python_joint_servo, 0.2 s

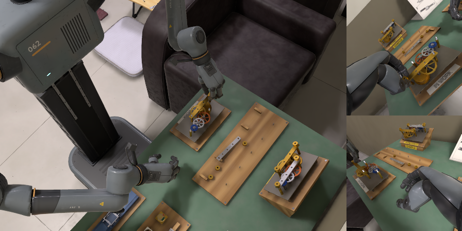R joints 30 46 -63 88 -91 29 -166, 440 20 63, -39 55 -74, 90 41 -16, 30, tips 17 23 123, 26 70 125, 6 70 125, -15 71 121. L joints -20 81 -32 127 4 -32 67, 407 303 89, 4 -1 -100, -98 18 -4, 7, tips 18 -34 122, 24 -57 124, 6 -57 124, -14 -42 56. Torso joints 807. Base. Camera 793 -230 1158, -35 32 -88, 75 66 -7
right.servo_j([0.530, 0.799, -1.095, 1.542, -1.583, 0.509, -2.903])
right.gripper.move(0.030)
right.move_thumb(0.017, 0.023, 0.123)
right.move_index(0.026, 0.070, 0.125)
right.move_middle(0.006, 0.070, 0.125)
right.move_ring(-0.015, 0.071, 0.121)
left.servo_j([-0.341, 1.415, -0.558, 2.225, 0.075, -0.551, 1.168])
left.gripper.move(0.007)
left.move_thumb(0.018, -0.034, 0.122)
left.move_index(0.024, -0.057, 0.124)
left.move_middle(0.006, -0.057, 0.124)
left.move_ring(-0.014, -0.042, 0.056)
torso.move(0.807)
base.move(0.000, 0.000, 0.000)

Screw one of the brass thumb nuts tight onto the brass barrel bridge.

right.servo_j([0.530, 0.801, -1.094, 1.543, -1.583, 0.509, -2.902])
right.move_index(0.026, 0.069, 0.125)
right.move_ring(-0.015, 0.070, 0.121)
left.servo_j([-0.351, 1.268, -0.545, 2.262, -0.017, -0.835, 1.335])
left.gripper.move(0.009)
left.move_thumb(0.019, -0.033, 0.122)
left.move_index(0.024, -0.060, 0.124)
left.move_middle(0.006, -0.058, 0.124)
left.move_ring(-0.013, -0.042, 0.057)
